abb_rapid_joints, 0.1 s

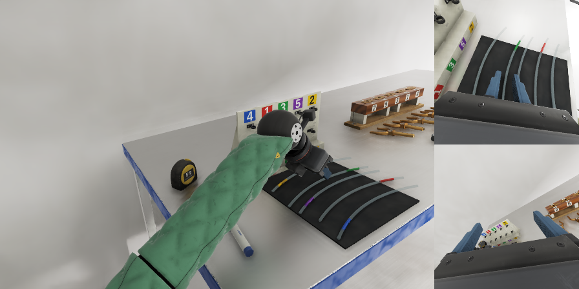R joints 47 67 -7 134 53 -63 -118, 663 -378 347, 97 24 -7, 20 -91 -38, 110. L joints 72 30 -63 103 -92 67 -14, 790 -77 36, 12 -70 -71, -98 -17 0, 25. Torso joints 452. Camera 336 370 395, 85 -33 -41, -39 -92 -7
T_ROB_R: MoveAbsJ [47.0,67.1,-6.9,134.2,52.6,-62.9,-118.2], vmax, fine, tool0;
T_ROB_R: g_MoveTo 110.0;
T_ROB_L: MoveAbsJ [72.4,30.3,-62.7,102.7,-91.6,66.5,-13.7], vmax, fine, tool0;
T_ROB_L: g_MoveTo 25.0;
Set_torso [451.7];

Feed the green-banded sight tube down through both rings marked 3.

T_ROB_R: MoveAbsJ [46.9,67.1,-6.9,134.2,52.6,-62.8,-118.1], vmax, fine, tool0;
T_ROB_L: MoveAbsJ [71.6,30.4,-63.0,102.8,-92.2,65.9,-14.1], vmax, fine, tool0;
